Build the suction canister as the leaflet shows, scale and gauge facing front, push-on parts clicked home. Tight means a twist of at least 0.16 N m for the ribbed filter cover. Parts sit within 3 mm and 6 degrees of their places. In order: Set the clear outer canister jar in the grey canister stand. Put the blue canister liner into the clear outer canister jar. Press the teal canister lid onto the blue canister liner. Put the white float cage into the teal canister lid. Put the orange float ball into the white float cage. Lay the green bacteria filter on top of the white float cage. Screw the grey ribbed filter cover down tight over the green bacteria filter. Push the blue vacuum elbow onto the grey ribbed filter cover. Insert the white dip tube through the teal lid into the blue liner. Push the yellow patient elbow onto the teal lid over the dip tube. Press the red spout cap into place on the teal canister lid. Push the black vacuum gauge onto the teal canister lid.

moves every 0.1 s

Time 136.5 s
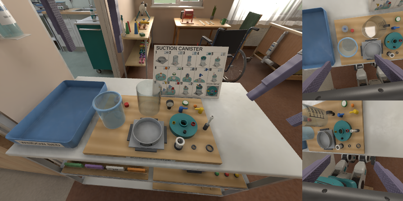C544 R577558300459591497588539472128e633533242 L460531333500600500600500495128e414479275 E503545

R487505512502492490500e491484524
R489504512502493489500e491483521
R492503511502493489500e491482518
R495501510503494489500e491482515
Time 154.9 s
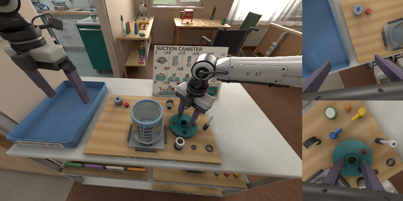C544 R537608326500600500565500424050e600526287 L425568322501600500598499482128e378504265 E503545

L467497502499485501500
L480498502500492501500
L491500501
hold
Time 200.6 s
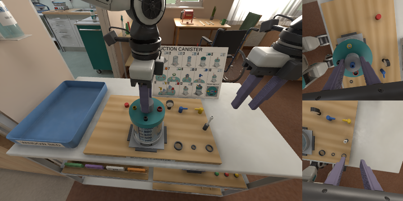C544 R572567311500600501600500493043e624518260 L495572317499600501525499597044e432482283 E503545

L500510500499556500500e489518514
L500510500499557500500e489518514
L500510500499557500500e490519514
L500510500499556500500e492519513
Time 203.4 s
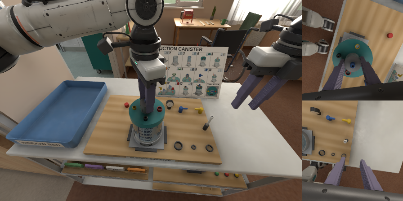C544 R572567311500600500600500493043e624518259 L495572317499600500462499593044e423517301 E503545

L500500500
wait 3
L500500500500500500510
L500500500500500500509
hold
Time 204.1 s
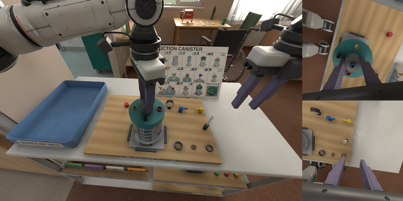C544 R572567311500600500600500493043e624518259 L495572317499600500463499593044e423517301 E503545

hold
hold
hold
L500500500500489500500
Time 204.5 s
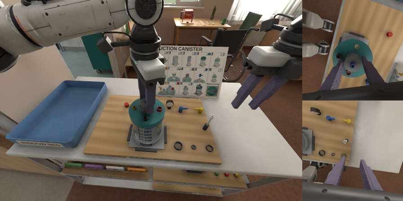C544 R572567311500600500600500493043e624518259 L495572317499600500461499592053e423517301 E503545

L500500500500467500500
L500500500500451500500
L500500500500446500500e499491497
L500500500500445500500
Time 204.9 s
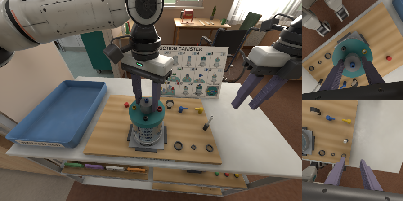C544 R572567311500600500600500493043e624518259 L495572317499600500410499544053e423514300 E503545

L500499500501444500500e499491497
L500500500501444500500e498489496
L500500500500445500500
L500500500500445500500
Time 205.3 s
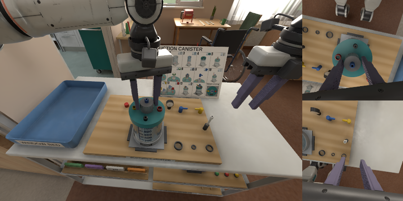C544 R572567311500600500600500493043e624518259 L495571317500600500407499463053e422510299 E503545

L500500500500445500500e499490496
L500501500500445500500
L500500500501445500500e499488495
L500500500500445500500
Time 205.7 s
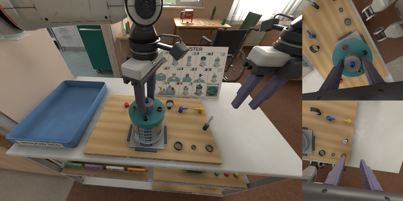C544 R572567311500600500600500493043e624518259 L495572316500600500465500406053e422506297 E503545

L500500500500444499500e500487494
L500500500500444500500
L500499500500445500500
L501500500500445500500e503487494
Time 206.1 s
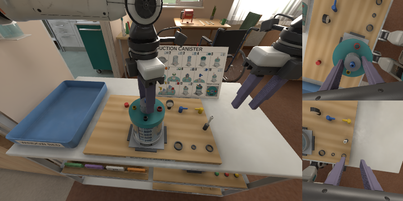C544 R572567311500600500600500493043e624518259 L495572317500600500547500412053e423501295 E503545

L500500500500445500500
L500500500500445500500e503486492
L500500500500444500500
L500500500501444500500e505485492
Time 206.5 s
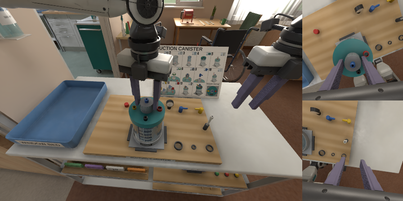C544 R572567311500600500600500493043e624518259 L495571317500600501597500476053e425495292 E503545

L500500500501445500500
L500500500500445499500e506485491
L500500500500445499500
L500500500500445500500e509485489
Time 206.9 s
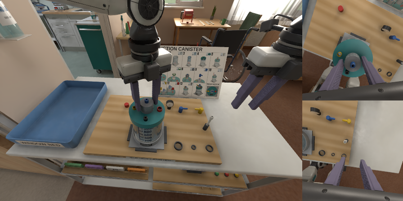C544 R572567311500600500600500493043e624518259 L495572317500600501583500556053e427488288 E503545

L500500500500445500500
L500499500500445500500e510485488
L500500500500445499500
L500500500501444500500e512485486
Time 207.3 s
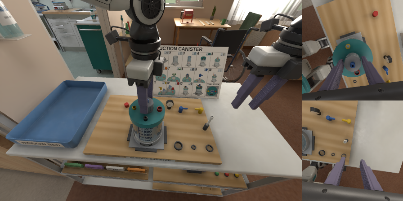C544 R572567311500600500600500493043e624518259 L495572317499600500514500599053e432482283 E503545

L500500500500444500500
L500500500500456500500e512488488
L500500500500478500500
hold
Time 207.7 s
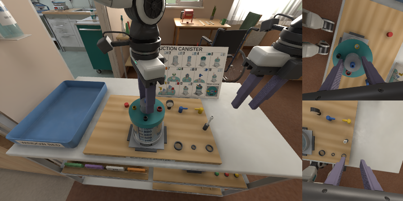C544 R572567311500600500600500493043e624518259 L495572317499600500463500593053e437477278 E503545

hold
L500500500500500500460
L500500500500500500460
L500500500500500500460
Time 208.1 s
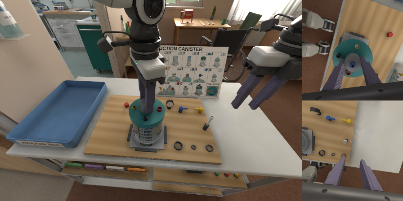C544 R572567311500600500600500493043e624518259 L495572317499600500463500593044e437477278 E503545

L500500500500500500490
L500501500500500500490
L500504500500500500490
L500508500500503500500
L500510500500522500500
L500510500500544500500
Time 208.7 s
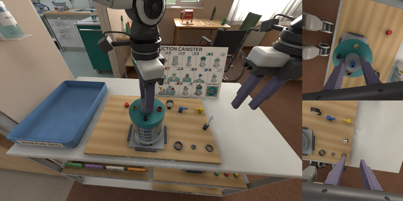C544 R572567311500600501600500493043e624518260 L495572317499600500475500597044e436479280 E503545

L500511500500555500500e487516514
L500511500500557500500e488516514
L500511500500558500500e488517514
L500511500500558500500e489518514
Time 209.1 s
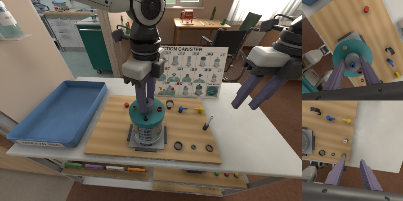C544 R572567311500600501600500493043e624518260 L495572317499600501555500583044e430485285 E503545

L500511500500558500500e490519514
L500511500500558500500e490519513
L500511500500558500500e492518512
L500510500499558500500e493518511
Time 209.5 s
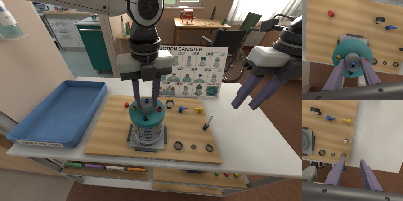C544 R572567311500600501600500493043e624518260 L495572317500600501599500513044e426491290 E503545

L500510500500558501500e494518511
L499510500500558501500e494518510
L499510500499558501500e495518510
L499510500500558501500e496517509
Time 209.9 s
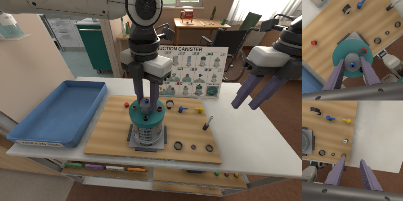C544 R572567311500600501600500493043e624518260 L495572317501600501574500433044e423498294 E503545

L499510500500557501500e497517508
L499510500500557501500e499517508
L499510500500558501500e498516507
L499510500500558501500e499515507
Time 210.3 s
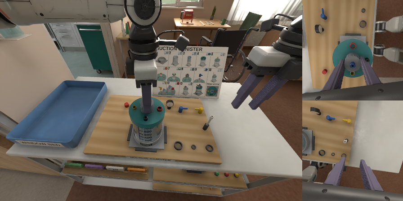C544 R572567311500600501600500493043e624518260 L495572317501600500498500400044e422504296 E503545

L499510500500558501500e500514506
L499510500500558501500e500514506
L499510500500558501500e500514506
L499510500500558501500e500514505
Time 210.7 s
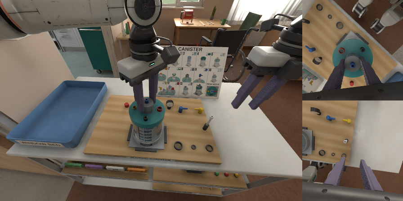C544 R572567311500600501600500493043e624518260 L495572317501600499423500437044e422509299 E503545

L499510501501558501500e500514505
L499510501501558501500e500512504
L499510501500557500500e500512504
L499510501500557500500e500513504
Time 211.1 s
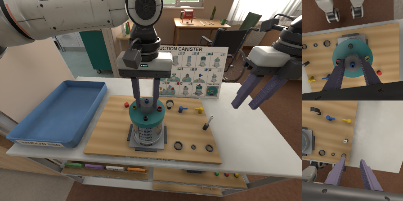C544 R572567311500600501600500493043e624518260 L495572317500600499401500517044e422512300 E503545

L499510500500558500500e500513504
L499510501500556500500e501513504
L499510501500543500500e500510503
L500510501500528500500
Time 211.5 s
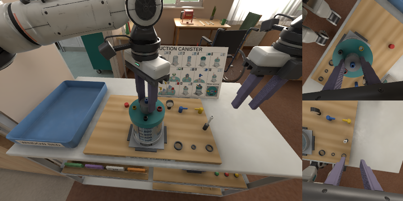C544 R572567311500600501600500493043e624518260 L495572317499600500441500581044e423516301 E503545

L500510500500520500500
L500509500500518500500
L499506500500512500500
L499501500
